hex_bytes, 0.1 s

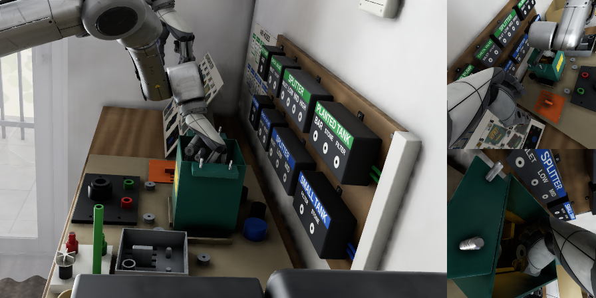R 10 493 921, -24 92 -31, 92 11 -38, 30, tips 14 25 134, 25 72 135, 6 72 135, -11 46 60. L -103 307 1208, -8 100 4, -88 -9 46, 42, tips 14 -21 134, 26 -79 135, 7 -80 136, -11 -43 71. Base. Camera 623, 6 40 91, 99 -14 0

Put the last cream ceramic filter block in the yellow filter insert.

7FE808812800800800DAE800800800800800800800800800800800800800800800800800800996800800800800800800800800800800800800800800800
